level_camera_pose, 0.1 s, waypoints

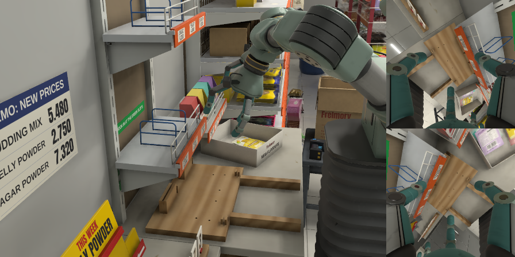R 144 387 1326, -41 91 9, 88 42 -20, 103, tips 0 -60 147, 51 30 147, -51 30 147. L 83 386 1059, -41 91 9, -88 -42 20, 103, tips 0 60 147, 51 -30 147, -52 -29 147. Base. Camera 1517, -1 36 93, 100 3 0
R536597581459591509588542480103t500500500i500500500m500500500 L521597515459591509412458520103t500500500i500500500m500500500 B500500500

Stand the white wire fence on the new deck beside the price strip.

done
